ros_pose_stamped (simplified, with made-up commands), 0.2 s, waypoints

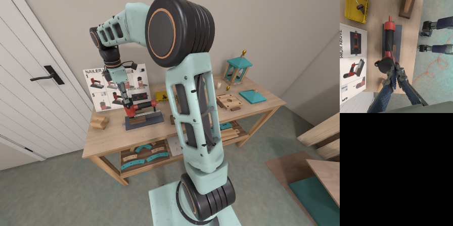R 515 197 233, 0 1 -100, -95 -33 0, 3. Base. Camera -3 111 619, 66 -20 -72, -30 -96 0
pose: {position: {x: 0.5150, y: 0.1968, z: 0.2328}, orientation: {x: -0.814, y: 0.580, z: 0.004, w: 0.003}}
gripper: {position: 0.0029}
base: {forward: 0.0000, left: 0.0000, turn_left: 0.000}

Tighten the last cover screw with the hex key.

pose: {position: {x: 0.5162, y: 0.1981, z: 0.2322}, orientation: {x: -0.934, y: 0.357, z: 0.000, w: 0.003}}
gripper: {position: 0.0000}
base: {forward: 0.0000, left: 0.0001, turn_left: 0.000}
